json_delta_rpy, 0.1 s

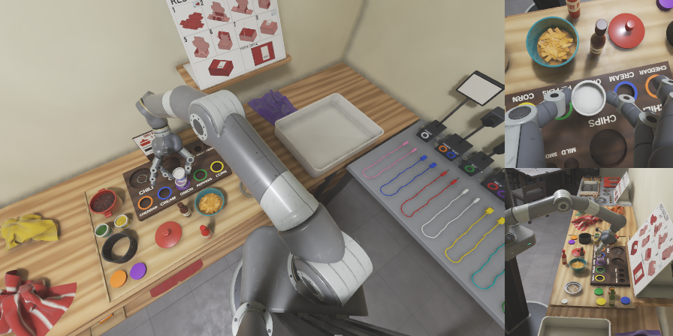R 423 486 160, -45 -16 -88, -33 94 0, 46, tips 0 -36 176, 30 100 173, 0 33 178, -30 100 173. Base. Camera 7 160 922, 51 2 -86, 4 -100 0

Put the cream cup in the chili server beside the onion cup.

{"arm": {"position": {"x": -3.3, "y": 4.5, "z": -0.6}, "rotation": {"roll": 0.0, "pitch": 0.0, "yaw": 3.9}, "grip": 0.20}}
